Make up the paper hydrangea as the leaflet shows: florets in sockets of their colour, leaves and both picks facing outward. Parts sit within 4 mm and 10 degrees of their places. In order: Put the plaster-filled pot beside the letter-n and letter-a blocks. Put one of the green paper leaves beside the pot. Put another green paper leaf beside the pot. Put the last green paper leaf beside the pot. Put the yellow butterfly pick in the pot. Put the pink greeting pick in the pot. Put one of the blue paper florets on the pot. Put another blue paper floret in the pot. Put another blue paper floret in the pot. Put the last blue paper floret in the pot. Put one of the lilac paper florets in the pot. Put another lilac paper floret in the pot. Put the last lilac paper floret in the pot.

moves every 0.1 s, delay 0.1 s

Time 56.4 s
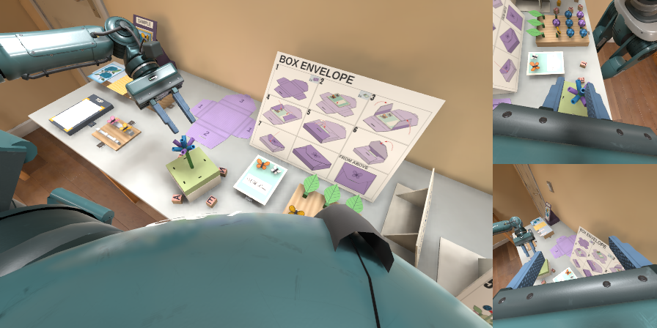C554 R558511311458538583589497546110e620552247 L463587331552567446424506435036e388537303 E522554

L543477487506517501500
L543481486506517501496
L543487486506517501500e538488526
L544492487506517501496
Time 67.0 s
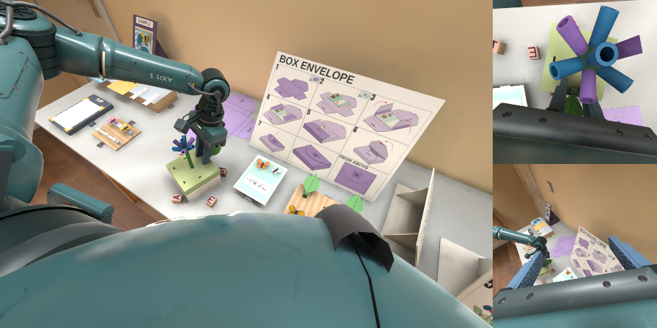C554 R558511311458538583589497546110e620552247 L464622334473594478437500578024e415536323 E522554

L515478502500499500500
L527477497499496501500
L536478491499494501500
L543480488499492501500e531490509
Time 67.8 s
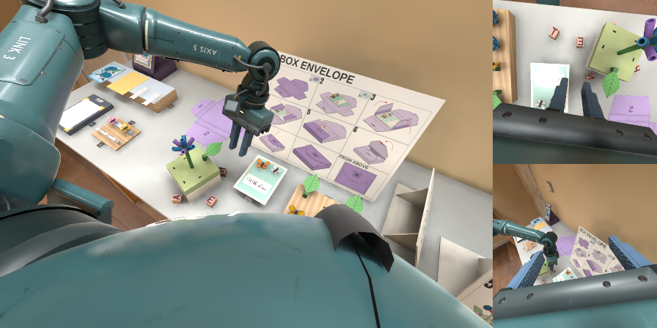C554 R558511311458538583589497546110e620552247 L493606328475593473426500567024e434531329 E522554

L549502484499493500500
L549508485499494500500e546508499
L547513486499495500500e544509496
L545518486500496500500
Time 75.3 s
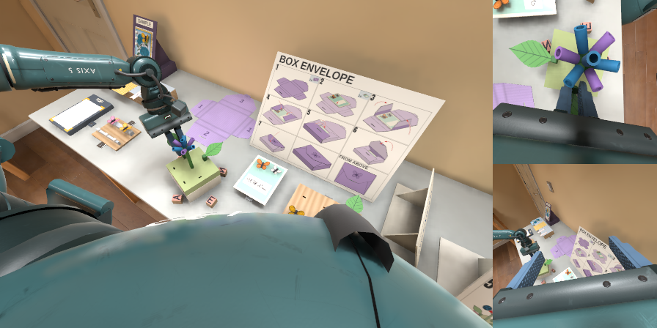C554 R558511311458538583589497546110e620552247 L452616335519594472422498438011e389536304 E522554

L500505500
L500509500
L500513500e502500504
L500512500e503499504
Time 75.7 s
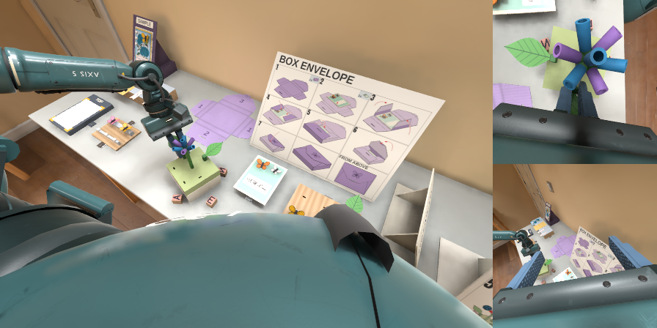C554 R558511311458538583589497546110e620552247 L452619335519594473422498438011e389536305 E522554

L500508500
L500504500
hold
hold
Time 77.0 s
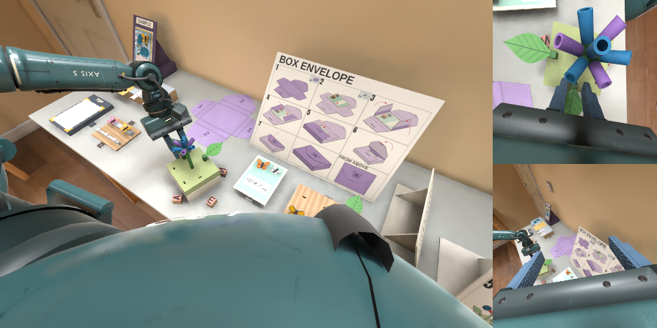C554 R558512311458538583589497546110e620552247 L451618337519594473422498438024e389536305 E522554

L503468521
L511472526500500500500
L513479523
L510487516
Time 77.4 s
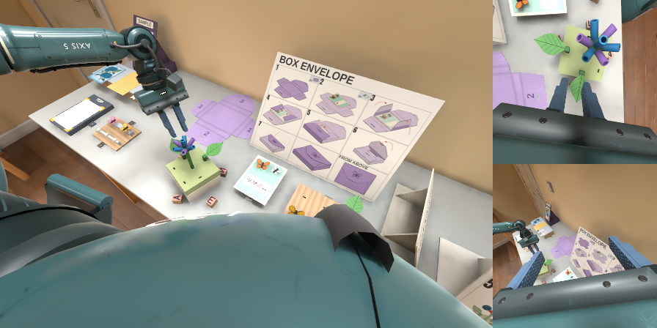C554 R558512311458538583589497546110e620552247 L452605345520594473422498438024e391533307 E522554

L505494508
hold
hold
hold
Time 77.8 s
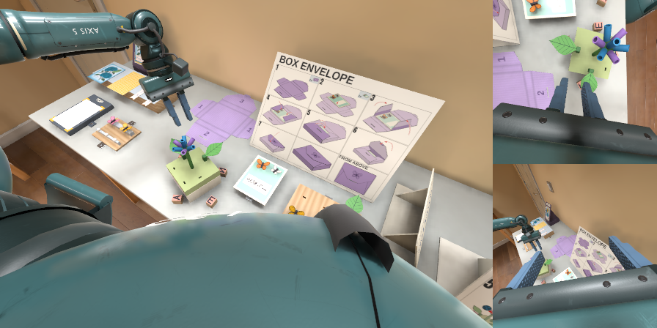C554 R558512311458538583589497546110e620552247 L454601350519594473422498438024e395532310 E522554

B497499505
B489497518
B478494536
B469491551
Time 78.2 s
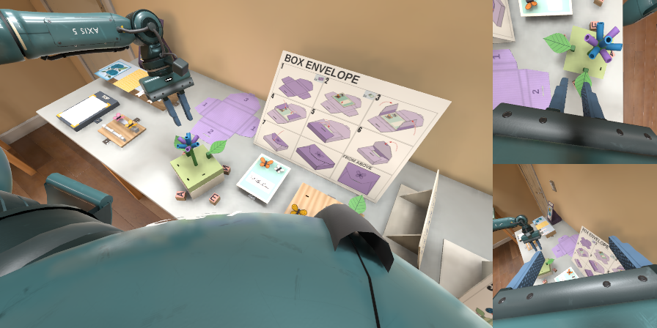C555 R558512311458538583589497546110e620552246 L454601349519594473422498438024e396531312 E522554

B463489559
B463489559
B468490552
B478493537
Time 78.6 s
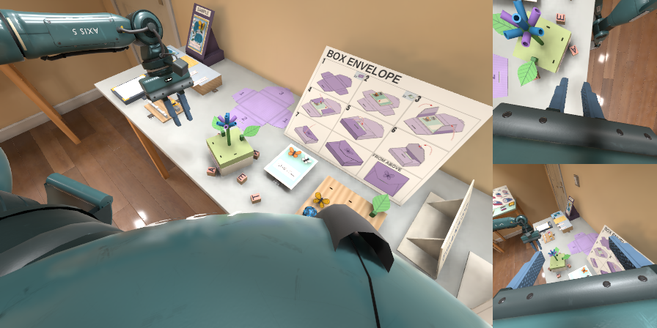C554 R558512311458538583589496546110e621552247 L454601350520594473422498437024e397532314 E522554

B489497519
hold
hold
hold
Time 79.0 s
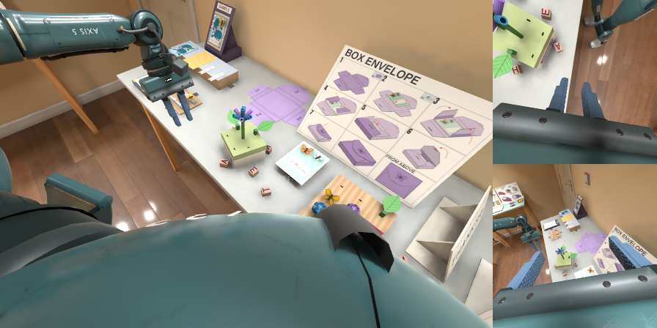C554 R558512311459538583589497546110e620552247 L454601350520594473422498437024e394532309 E522554

hold
hold
hold
hold
E489495
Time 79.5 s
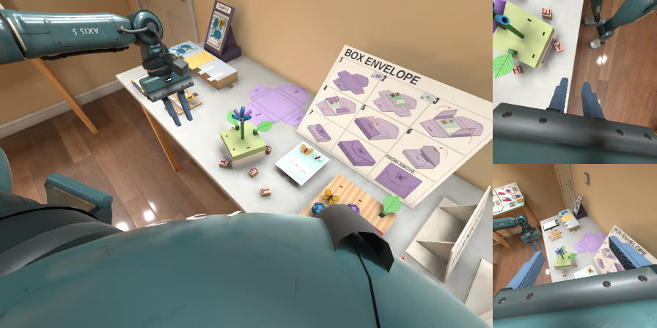C554 R558512311458538583589497546110e620552247 L454601350519594473422498437024e394532310 E522554

E466486
E442477
E433473
E447479
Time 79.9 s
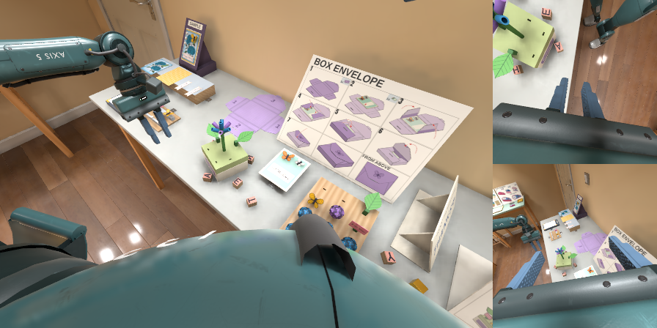C551 R544513319446538575581497559110e615554265 L436603341523594476432498426024e383533292 E513551

hold
hold
hold
hold
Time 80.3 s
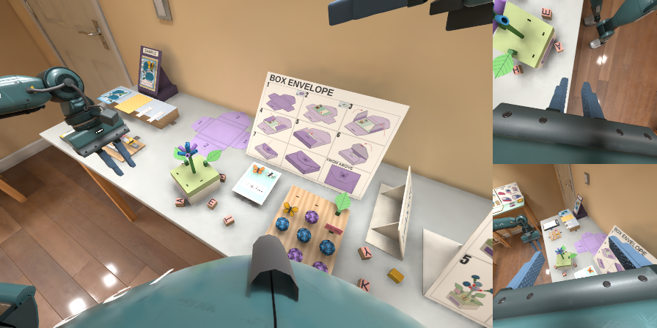C548 R531515324436538567571497570110e608555280 L420604330526594480443498418024e375534274 E505548

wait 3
R500501500
R500503502500499498500
R500508504500498495500
R500513506499496492500
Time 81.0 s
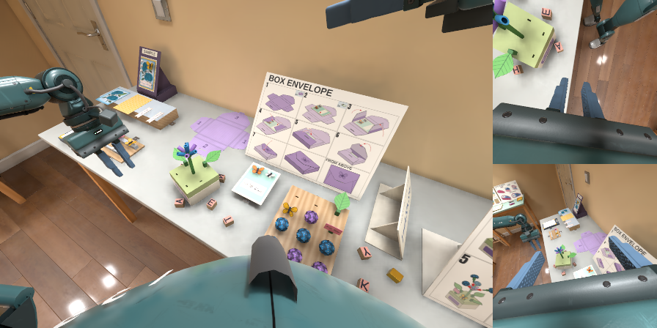C547 R530516324436539566570495571110e608555280 L420604330527594480444498417024e375534274 E505548

R500519508498494489500
R500524510498492486500
R501529510498491484500e502497499
R503533510498488483500e502497498
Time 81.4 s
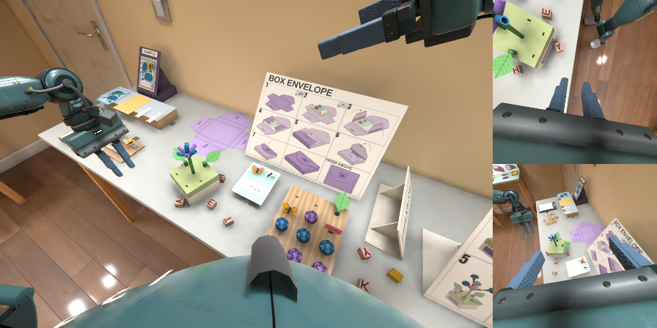C547 R530525328438552559561485577110e608555281 L420604330526594480444498417024e375534274 E505548

R505537511497486481500e503498498
R506542510496483480500e502498499
R508544508496481481500e503498498
R511546506495479482500e501500499
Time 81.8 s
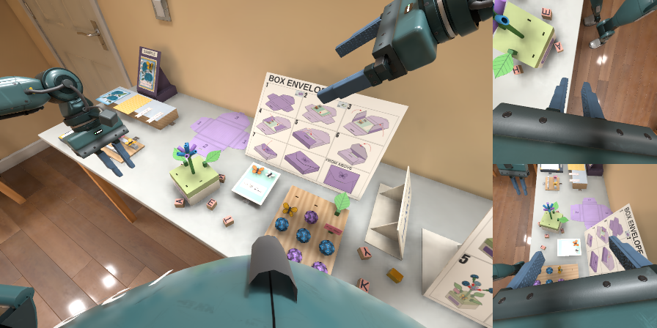C547 R532542333444571543536474590110e609554280 L420604330526594480444498417024e375534274 E505548

R514548504494477482500e501499499
R516549501494475484500e501498499
R518548498493474486500e503497498
R520548496492473488500e502498499
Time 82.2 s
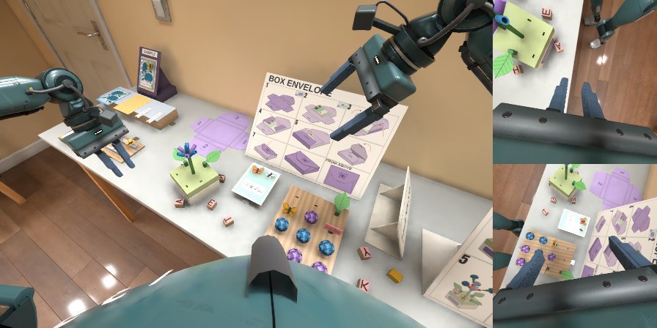C547 R538563334454587518496478597110e610554279 L420604330527594480444498417024e375534274 E505548

R523545494492473491500e502499498
R524543491491474494500e502499498
R525540489491474497500e503498497
R526536488491476499500e502497499
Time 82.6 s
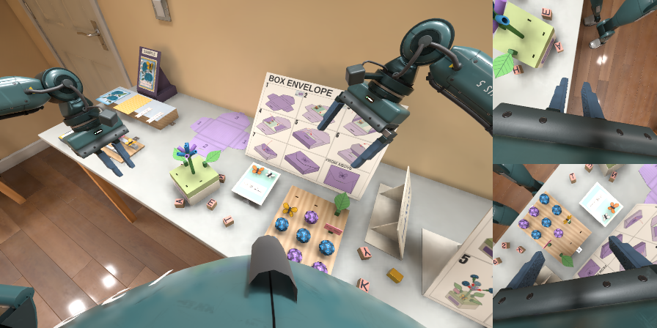C547 R548582331464592489455493589110e611553279 L420604330527594480444498417024e375534274 E505548

R526532488492478501500e502499498
R525529487493479502500e502500498
R523525487493482503500e502499498
R521521488493485504500e501500499
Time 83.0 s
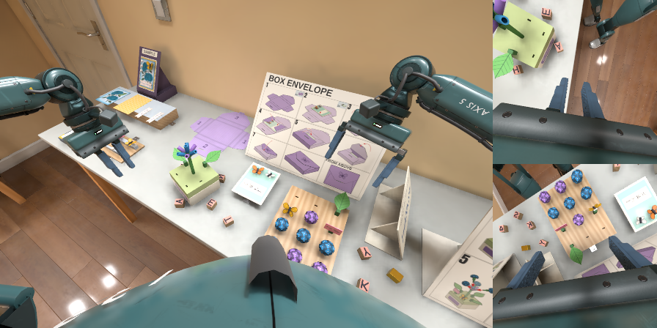C547 R559596326469589467429501570110e612553278 L420604330526594480444498417024e375534274 E505548

R520517489494487505500e501500499
R517514490495489505500e501500499
R514511492497491504500e501499500
R511508494498493503500e501499499
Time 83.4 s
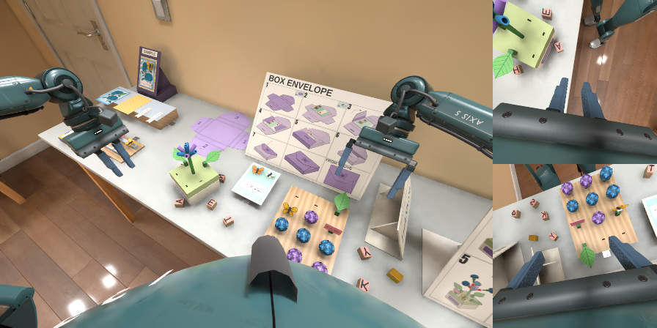C547 R567603321470584454417501556110e612553277 L420604330527594480444498417024e375534274 E505548

R508506495498495502500e501498499
R504504497
hold
R500499500500500500500
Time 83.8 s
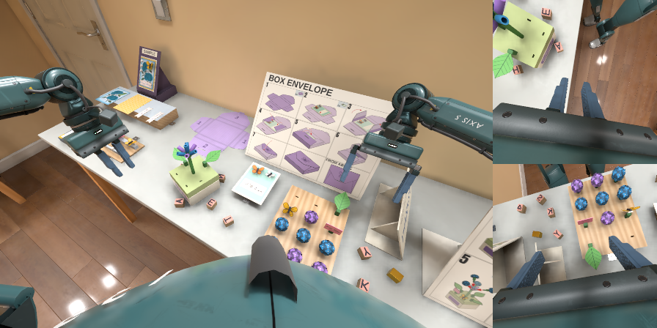C547 R570606319471582450414500550110e613552277 L420604330526594480444498417024e375534274 E505548

hold
hold
R498509503500500500460
R495519507500500500460
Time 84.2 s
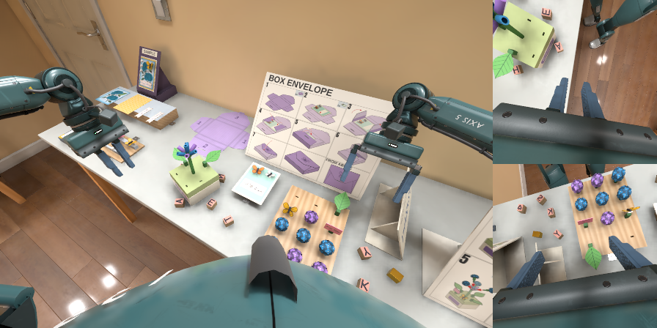C547 R570606320471582450414500550110e613552277 L420604330527594480444498417024e375534274 E505548

R492528510500500500460
R490531511500500500460
R492525509500500500460
R495517506500500500460
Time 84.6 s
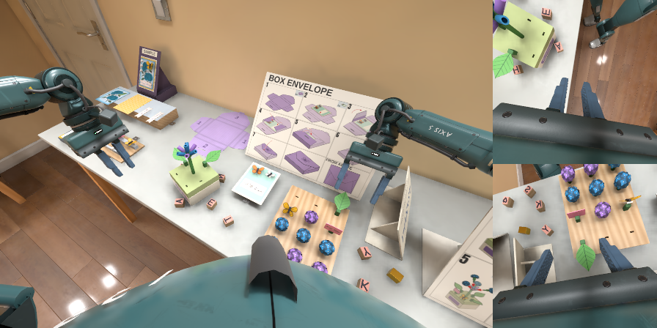C548 R566617324471581450414500550075e607557281 L420604330526594480444498417024e375534274 E505548

R498508503500500500460
R499503501501500500462
hold
hold
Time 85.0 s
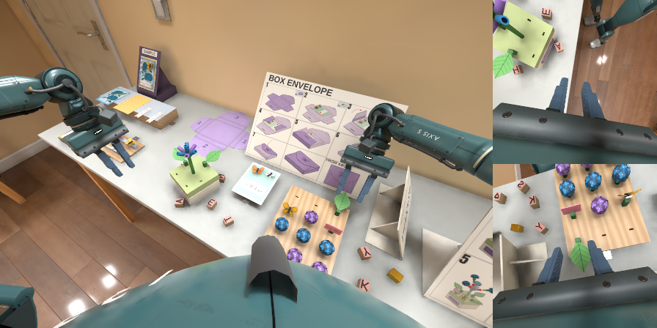C547 R565621325471582450414500550039e605559283 L420604330527594480444498417024e375534274 E505548

hold
hold
R496507497500499500497
R492514494
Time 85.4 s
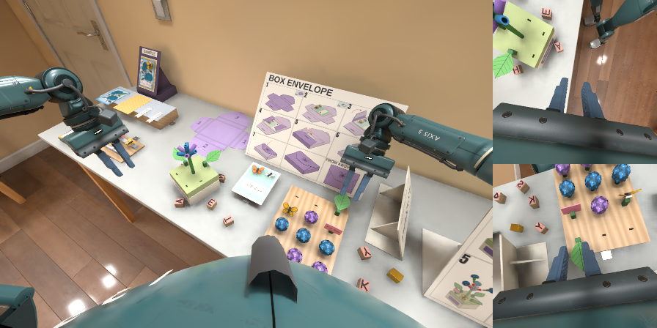C547 R565621325471582450414500550020e605559282 L420604330527594480444498417024e375534274 E505548

R492517493
R494515492
R494514492501500500500
R495513492
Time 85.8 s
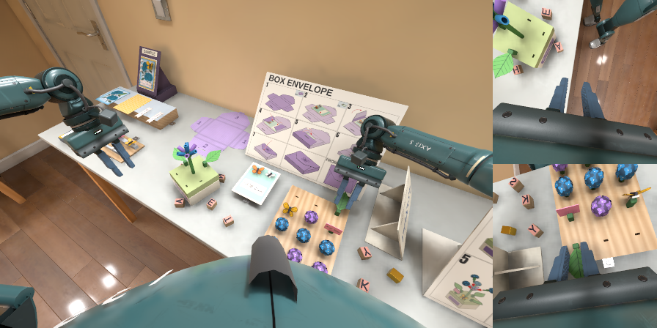C548 R562628321471582450413500550020e604562282 L420604330527594480444498417024e375534274 E505548

R496511493
R497509495
R498505497
hold
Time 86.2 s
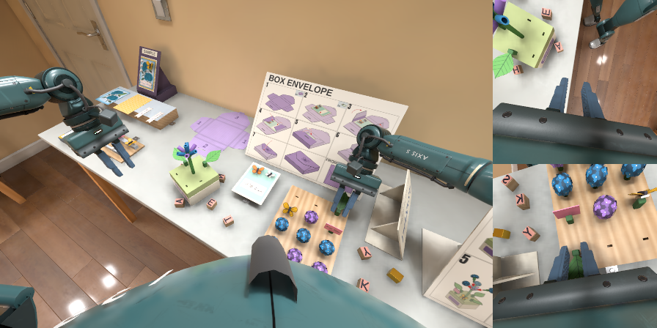C547 R560632319471582451413499550020e605564280 L420604330527594480444498417024e375534274 E505548

hold
R501500500500500500497
hold
R500500500500500500497
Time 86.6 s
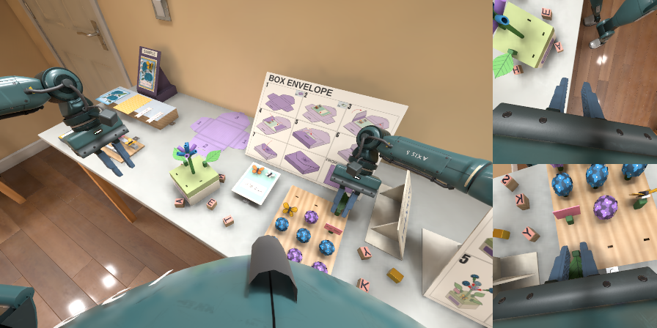C547 R560632319471582451413499550017e605564280 L420604330527594480444498417024e375534274 E505548

hold
R500500500500500500497
hold
R500500500500500500497
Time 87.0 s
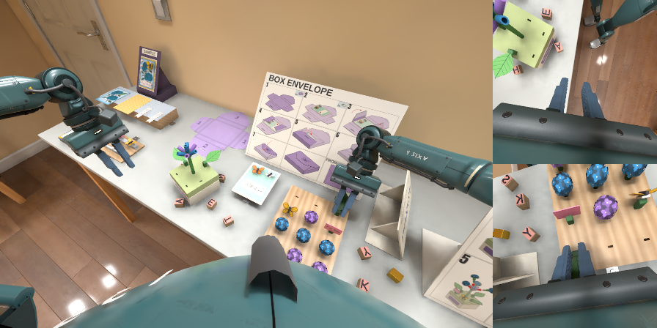C547 R560632319471582451413499550013e605564280 L420604330527594480444498417024e375534274 E505548

hold
hold
hold
R500489500
R500477500
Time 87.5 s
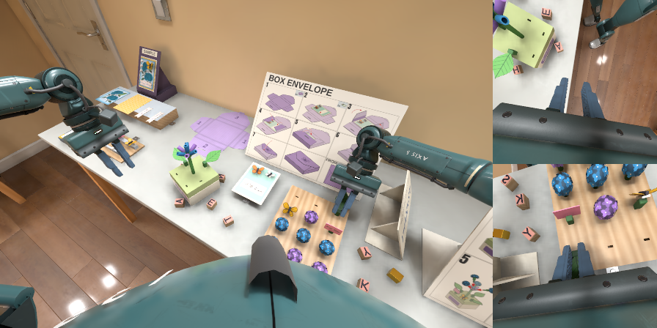C547 R560632319471582451413499550011e605564280 L420604330527594480444498417024e375534274 E505548

R499471501
R496471501500502500500
R485477503499508500500
R473484506499514500500
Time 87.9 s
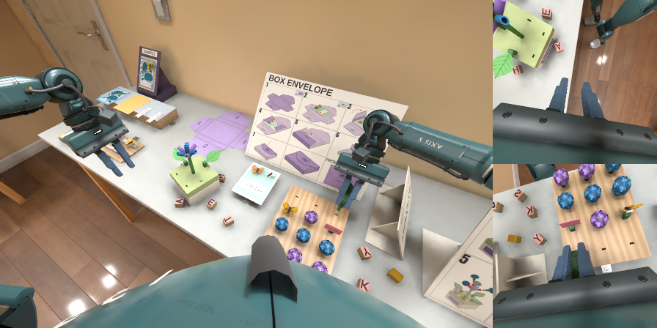C547 R559620319470582452415499552011e608560279 L420604330527594480444498417024e375534274 E505548

R466489507500517500500
R465492507500518499500
R465493507500519499500
R465493508500519500500e497498503
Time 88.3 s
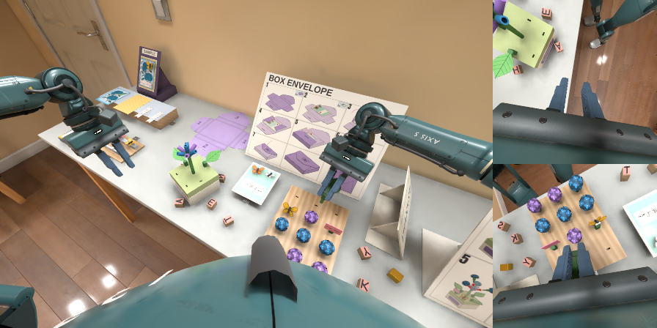C547 R545615322460582460431501572011e607559280 L420604330526594480444498417024e375534274 E505548

R465494508500519500500
R466494508500519500500
R466494508500519500500
R466494509500519499500
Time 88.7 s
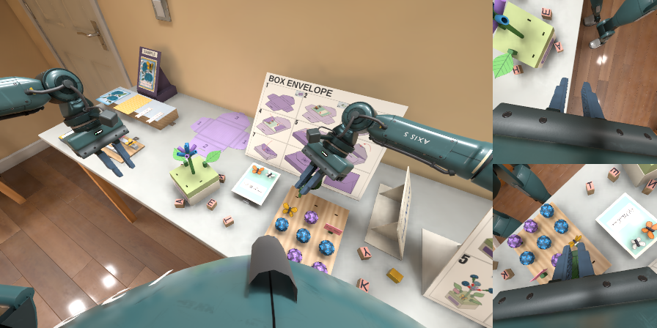C547 R530613325450583473454501589011e605559282 L420604330527594480444498417024e375535274 E505548

R466495509501519499500
R467496508501519499500
R467497508500519500500
R466498509500519500500
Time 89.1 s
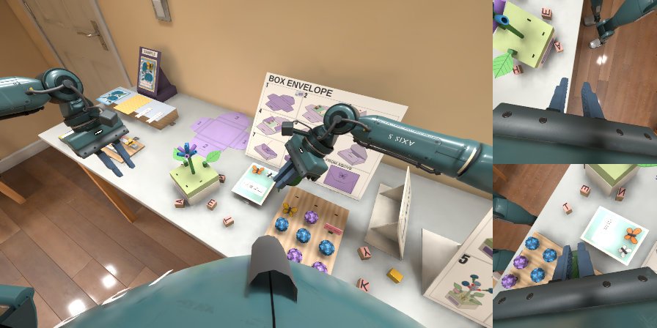C547 R515610329446583488481501598011e602560285 L420604330526594480444498417024e375535274 E505548

R467499509500519499500
R467499508500519499500
R467499508500519499500e482495513
R468500509501519500500e479495514
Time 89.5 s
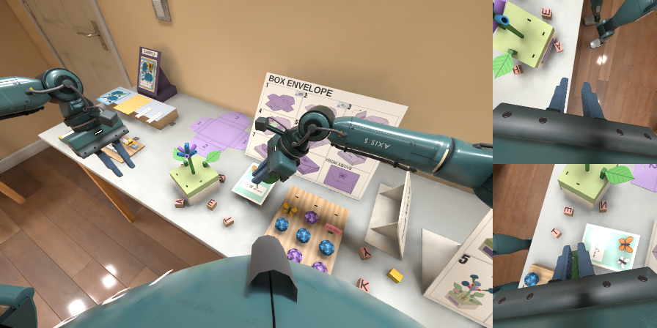C547 R500610332446584503509502600011e595559290 L420604330526594480444498417024e375534274 E505548

R468501509501519500500
R468502508500519499500
R468502508500519499500
R469503508500520499500
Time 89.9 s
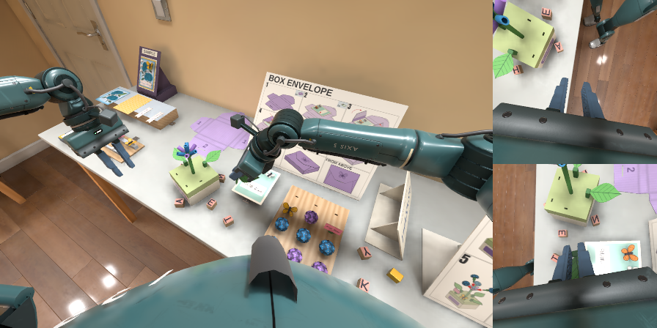C547 R486610335449584519536501593011e584558295 L420604330526594480444498417024e375534274 E505548

R470504508500520500500
R469503508500519500500
R469503508500519499500
R470502507501518499500
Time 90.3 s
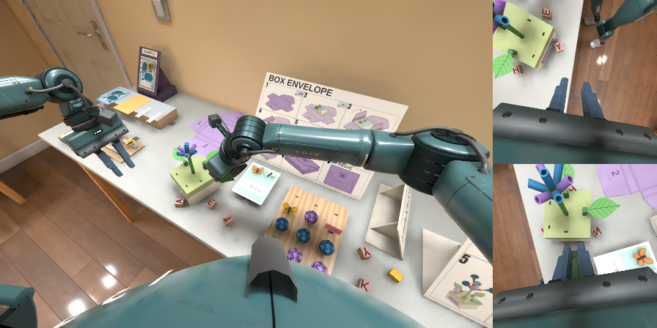C547 R472612339457585532561501579011e570559300 L420604330526594480444498417024e375534274 E505548

R476502506501514500500
R484501504500510500500
R492501502500506500500
hold
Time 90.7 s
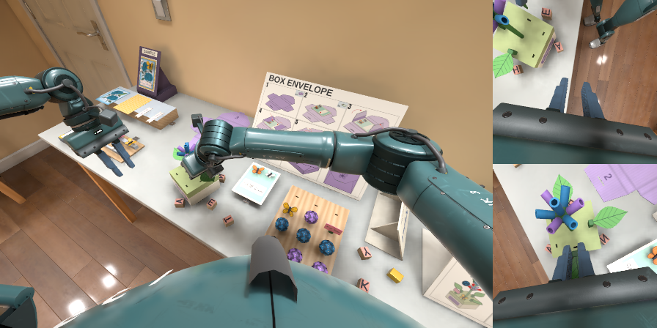C547 R463612341465585539575501566011e556560301 L420604330526594480444498417024e375534274 E505548

hold
hold
hold
R496504504500498500500
R492508507500497500500
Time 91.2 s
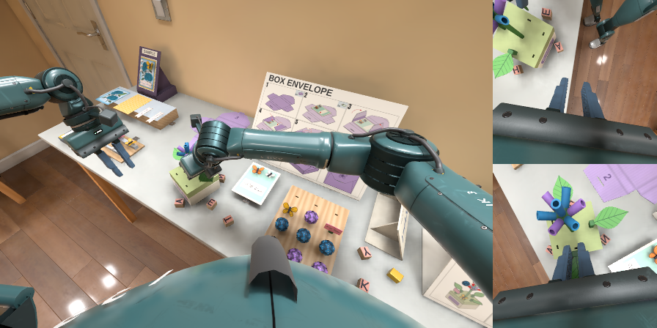C547 R462613341465585540576501566011e555560301 L420604330527594480444498417024e375534274 E505548

R493508505
R498505501500499500500
hold
hold
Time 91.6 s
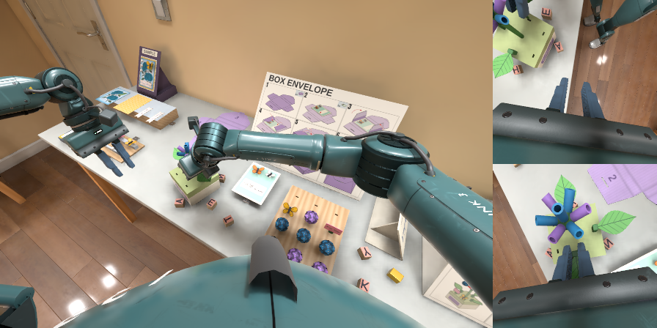C547 R460616343464585539574501568011e552562300 L420604330527594480444498417024e375534274 E505548

hold
R500501501
R500502501
R499504500500500501500
R499505500
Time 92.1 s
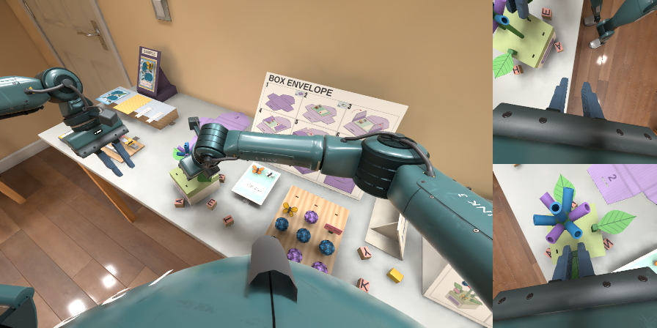C547 R460616343464585539574501568011e552562300 L420604330527594480444498417024e375534274 E505548

R501509500
R500513500
R500512500
R500508500
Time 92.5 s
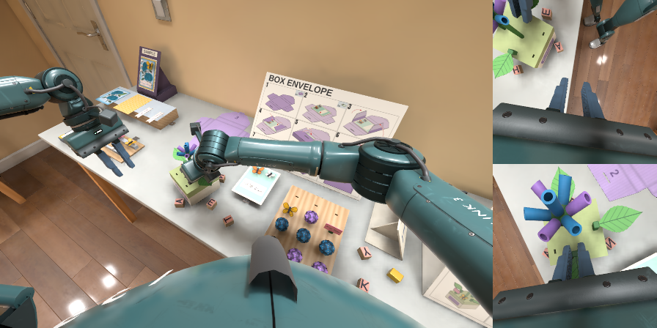C547 R460621343463585539574501568011e552564299 L420604330527594480444498417024e375534274 E505548

R500504500
hold
hold
R500500500500500500513
